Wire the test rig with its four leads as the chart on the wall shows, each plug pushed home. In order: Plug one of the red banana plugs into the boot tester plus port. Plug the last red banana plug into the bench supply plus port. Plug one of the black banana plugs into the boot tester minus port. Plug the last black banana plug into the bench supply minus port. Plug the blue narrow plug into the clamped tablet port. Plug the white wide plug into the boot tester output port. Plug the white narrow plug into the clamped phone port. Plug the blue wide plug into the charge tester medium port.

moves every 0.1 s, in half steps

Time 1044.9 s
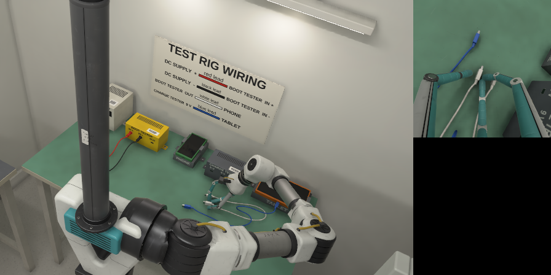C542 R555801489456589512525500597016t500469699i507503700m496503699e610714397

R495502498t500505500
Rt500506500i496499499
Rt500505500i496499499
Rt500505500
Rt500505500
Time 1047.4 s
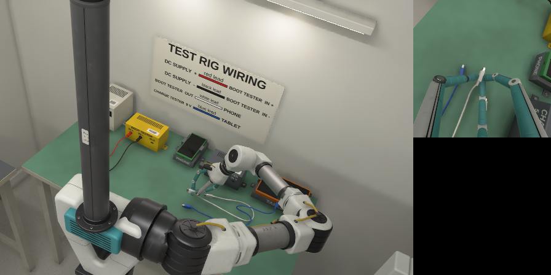C542 R534791493456589515546508589002t500486698i504502700m498502699e607711405

R365464552477574513500
R369466555476578515500
R370464556476580515500
R372466557479580516500
R375468558482580519500t500522491i466481480m530482482
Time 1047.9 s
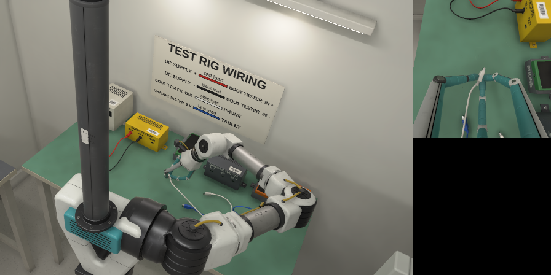C542 R509785504458588523581525553002t500486698i504502700m498502699e598708422

R378472561489580523500t500521492i468482482m528483484
R381476562494580525500
R385478565497580528500t500522491i466481480m530482482e434494571
R385480565497580528500e426498572
R387480566497578528500t500521492i468483482m528483484e418506571
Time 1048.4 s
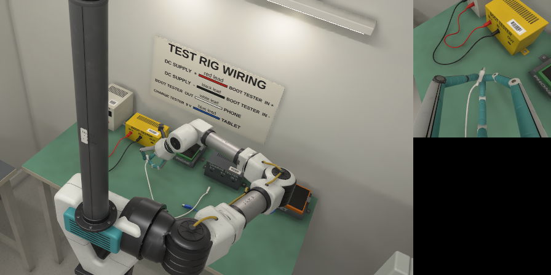C542 R487781518461583540591540504002t500486698i504502700m498502699e586707437

R394482561499572527500t500524491i464480479m532481481
R406484555499566522500t500527489i461478475m536479478
R425486544500554518500t500525490i462479477m534479479
R443488533500542513500t500527489i461478475m535478478
R463492520500526509500t500520492i468483482m528483484
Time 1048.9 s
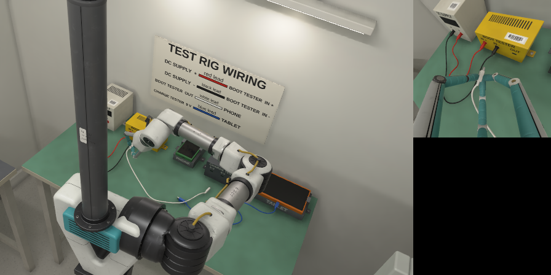C542 R470778529469579554579553468002t500486698i505501700m498502698e570710448

hold
hold
hold
hold
hold
R497500499
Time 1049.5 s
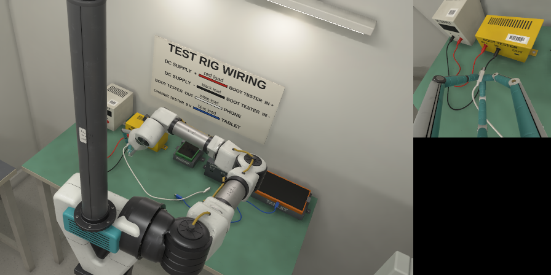C542 R468777531471578555575554463002t500486698i505501700m498502699e568711450

R495504498501498502500
R489510496503496505500e503502496
R481520493504494509500e506504495
R473528490507492515500e509510491
R468534488507490521500e512518488
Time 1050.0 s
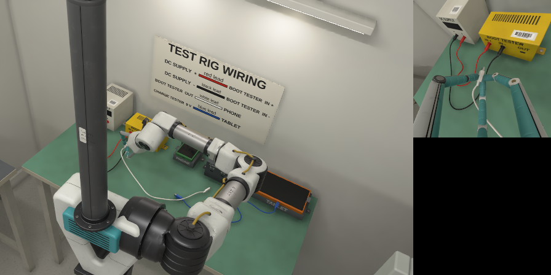C542 R465780530465575556574559467002t500486698i505501700m498502699e568712449

R465540486508488527500e515524484
R463542486509488533500e519532478
R465542487510488540500e522542472
R474538492513492547500e526558461
R488532497513496551500e529584444
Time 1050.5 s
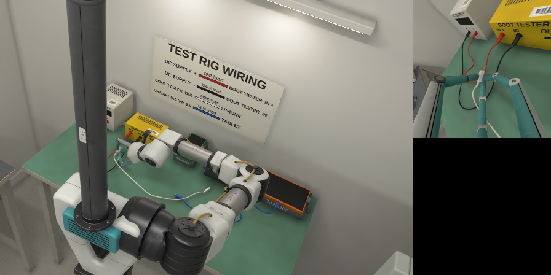C542 R457787528445560557559577476002t500486698i505501700m498502699e572718445

R501524502514500549500t500522491i466482480m530482482e527604430
R511516506511504543500t500522492e519614423
R519510509511506537500t500525490i462479477m533479479e513600428
R525508511511508533500t500528488i459477473m537477476e513558452
R528506513511512528500t500530487i457476471m539476474e516504486
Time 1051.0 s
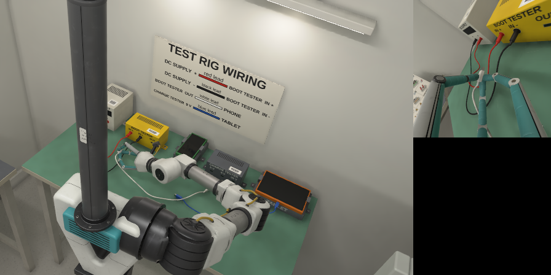C542 R459789530432539562535591481001t500486697i505501700m498502698e575737432

R533504513509512524500i457477472e516458515
R541504516511516524500e514436531
R549502515510516526500t500526489i460479475m535478478e513440527
R557504513511518528500t500520493i468483482m527483484e510458517
R567502515511520528500e511476504
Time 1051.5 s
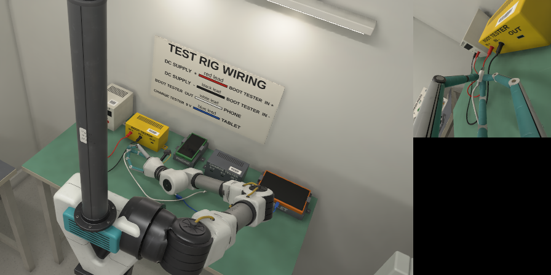C542 R469789534434523571517597484002t500486697i505501700m498503698e578729435

R568502513511522524500e511490495
R564500510509520520500t500523491i464481479m531480481e509500491
R554502508509518515500t500527489i460478475m535478478e508504489
R541502503508514512500t500530487i457476471m538476474e507504492
R525500502e505504496
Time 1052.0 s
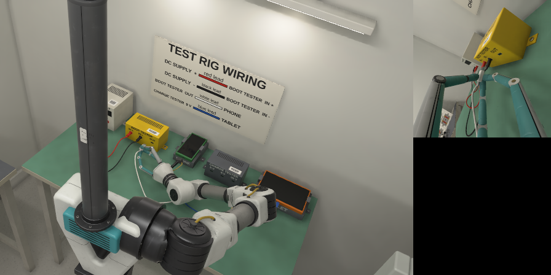C542 R480789536440511579503599489001t500486697i505501700m499502698e580729434

Ri457477472
Rt500526489i460479475m535478478
Rt500520493i468483482m527483485
hold
hold
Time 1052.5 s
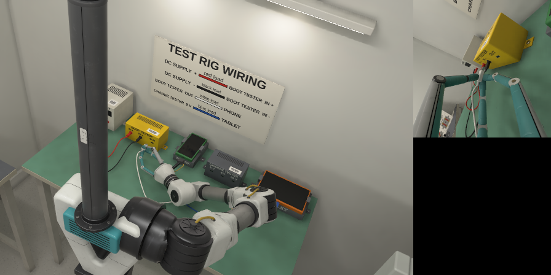C542 R482789537441510580502599490002t500486698i505501700m498503698e580729433

R499504503496500502500
R502508510495500503500
R506516517491500504500
R510522526490500507500
R512524530488502508500
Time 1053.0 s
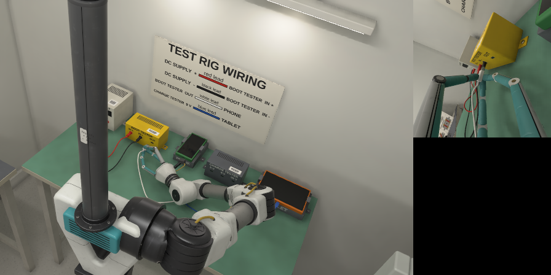C542 R483792539441512580499599485002t500486698i505501700m498503698e579728435

R513522532490502507500
R512514530
R511506524
hold
R502498508
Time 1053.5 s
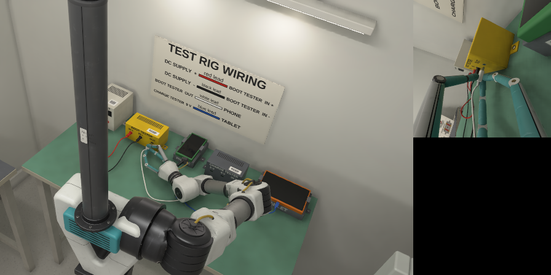C542 R485794544441513580497598482002t500486698i505501700m498503698e576727438

hold
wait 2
R498498501
hold
R499500503
R502500504
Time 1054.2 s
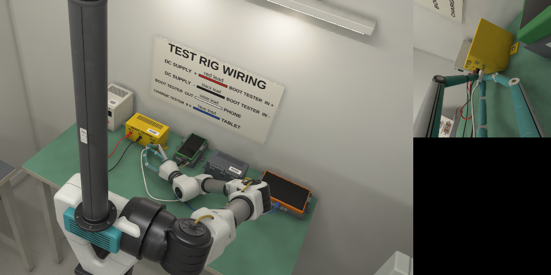C542 R486795545441513580497598481002t500486698i505501700m498503698e575727438

R503498505
R503498507
R502498508
R502498508
R502498508
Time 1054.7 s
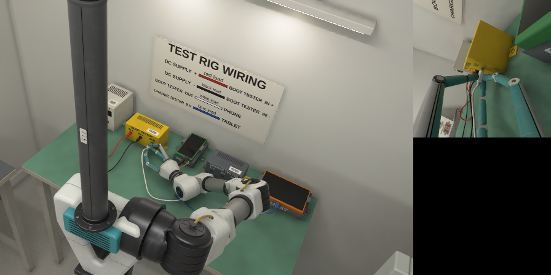C542 R486795546441513580497598482002t500486698i505501700m498503698e575727439

R502498510t500524491i464481479m531480481
Rt500527489i460479475m535478478
Rt500530487i457477471m538476474
hold
Ri457477472
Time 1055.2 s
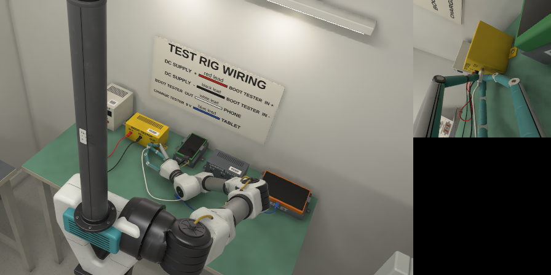C542 R486795547441513580497598482001t500487697i505502700m499503698e574726440

Rt500529488
hold
R503496505498500501500
R503492505489500505500
R503488505482500508500
R502488508482500508500
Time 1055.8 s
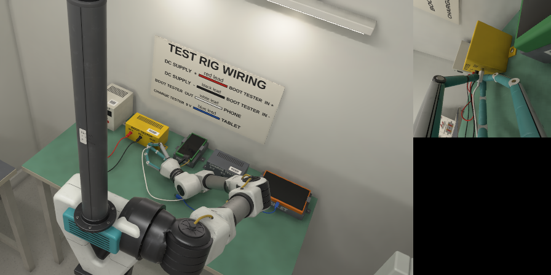C542 R486794547440516579494597476001t500487697i505502700m499503698e575725440

R503490512
R504494514
R506494517
hold
hold
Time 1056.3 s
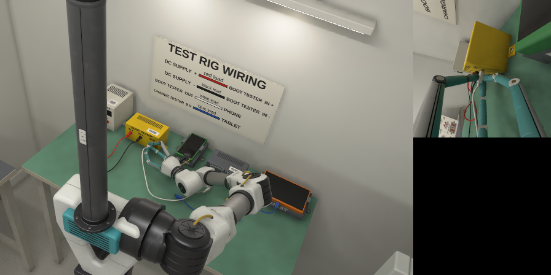C542 R486794547439518578493596473001t500487697i504502700m498503698e575722441

R506496513
hold
hold
R506494513499502498500
R506492513497502495500
R506492513496504491500
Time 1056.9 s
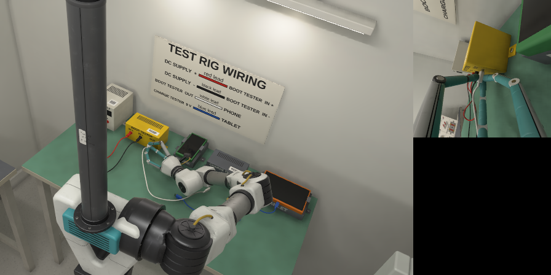C542 R487794547440519577494596472001t500487697i504502700m498503698e575721442

hold
R505494511
R505496511
R506498513502502504500
R506500513503502507500
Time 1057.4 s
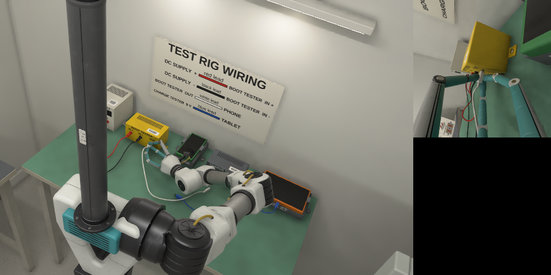C542 R487794547441521578496596471001t500487697i504502700m498503698e576721441

R505502511505502511500
R507502510505502511500
R507502510505502511500
R508500512504502509500
R510498511
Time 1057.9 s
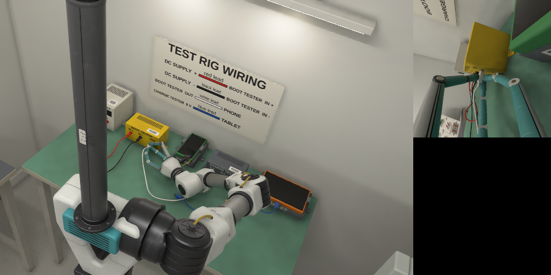C542 R487794547439514578490596474001t500487697i504502700m499503698e574724441

R510496511501502502500
R509494509498502496500
R508492512497502493500
R506490513495502489500
R506490513495502489500
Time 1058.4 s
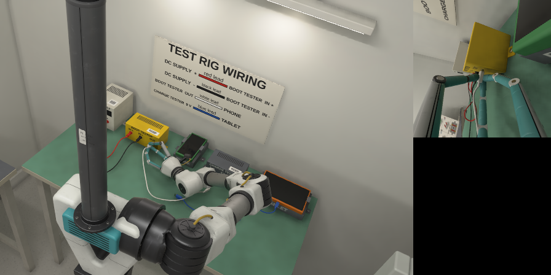C542 R487794547440518578493596473001t500488697i504502700m498503698e575722441

hold
R506496513500502500500
hold
R506498513
hold
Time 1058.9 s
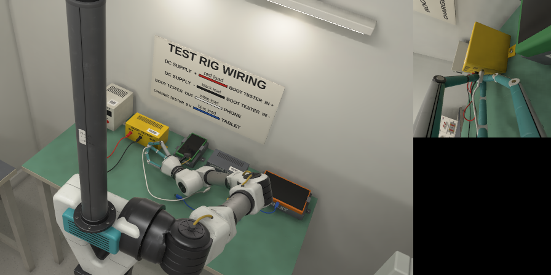C542 R487794547440519578494596472001t500488697i504502700m498504698e575722441

R506498513501502502500
hold
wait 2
R507496515
R508496516
R508494518
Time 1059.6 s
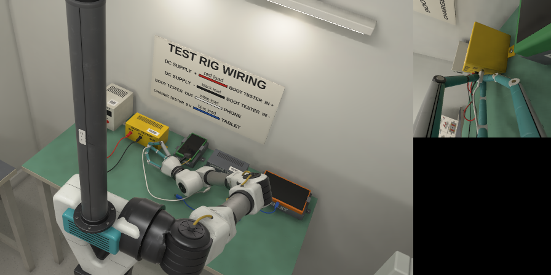C542 R487794548439518578493596472001t500488697i504502700m498504698e575722442

R510494522
R509494520
R508494518
hold
R508494518
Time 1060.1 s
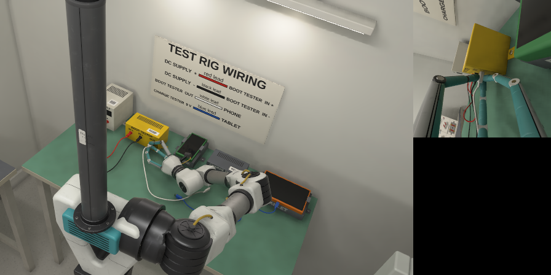C542 R487794549439518577493596472001t500488697i504502700m498504698e574721442

hold
hold
R508494512
R506494508
R504494505
R501494502
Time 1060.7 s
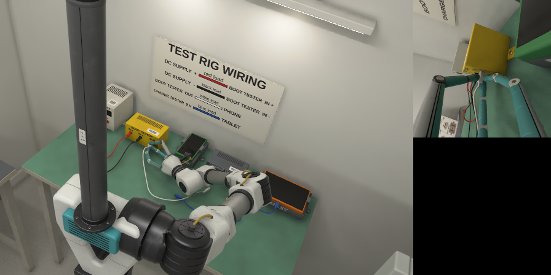C542 R487794548440518578493596472001t500488696i504502700m498504698e574721442

R501494502
R501494502t500528488
hold
hold
hold
Rt500489500i507504499m490503501
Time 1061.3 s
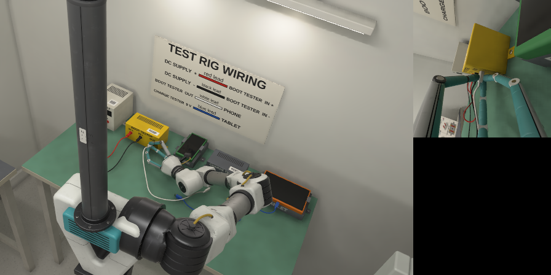C542 R487794548440518578493596472002t500488696i505502700m499504698e575722441

Rt500490499
hold
Rt500489501i506503501m491501502
Rt500494501i505502501m490498501
Rt500498501i506502501m490496501
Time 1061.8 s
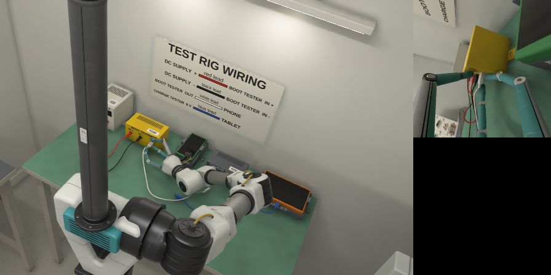C542 R488793549440518578493596473026t500472697i511507699m484507700e575722441

Ri505501502m494494500
Rm503498499
Ri504500502m507501499
Ri504499502m507502499
Ri503498501m507501499
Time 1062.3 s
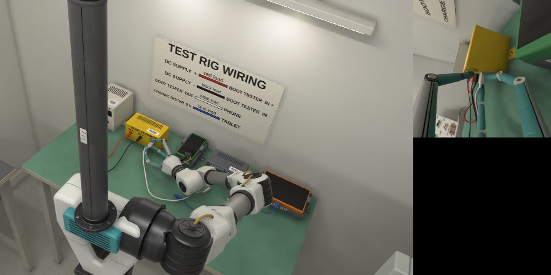C542 R487793549440518578493596472025t500474697i512507700m485507700e575722441

Ri502498500m510501498
Rm512500498
Ri501498499m513498498
R499496498i500498498m508495498
R506494489i501499498m499493499
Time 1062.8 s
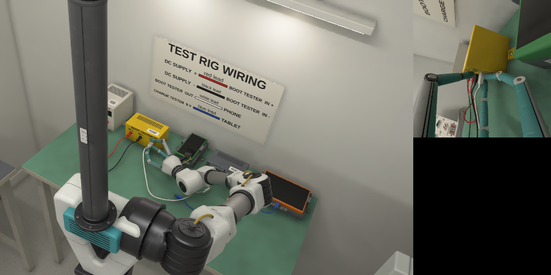C542 R488794549440518578493596472018t500474697i512505699m498508698e575722441

R512490479i501500499m490492500
R519480465i500502501m483493501
R521468455m479494501
R515456451i499501501m483498501
R508452455m496503501
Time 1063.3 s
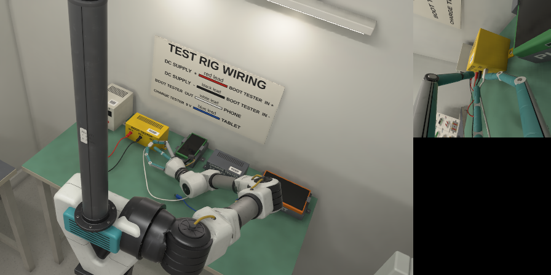C542 R491789542440518578493596472031t500474697i512507699m473501700e582720436

R503462468t500497501m510506500
Rt500496502m514504499
Rt500496502m511502499
hold
Rt500499501
hold
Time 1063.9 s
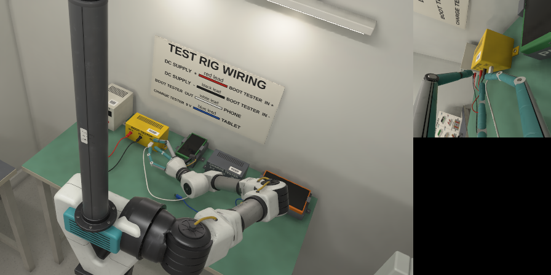C542 R492785539440518578493596472026t500469700i511507699m488507699e586718433

hold
R493498499499500498500
R484498499497496495500
R470498496495492489500e493490510
R454498495492488484500e489488514
R440500490489484476500e488488517
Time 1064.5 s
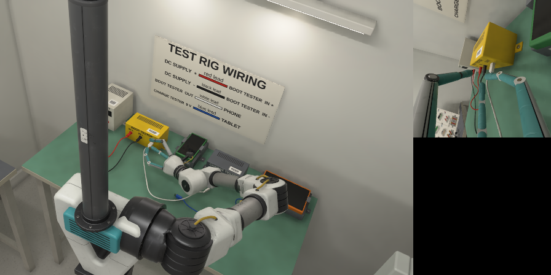C542 R487786538438523575499595470026t500469700i511507699m488507699e585717434

R431500488487480468500e484482523
R427498485487478462500e481478526
R429494485486478456500e479472532
R436490481486478451500e477468531
R448484482488480446500
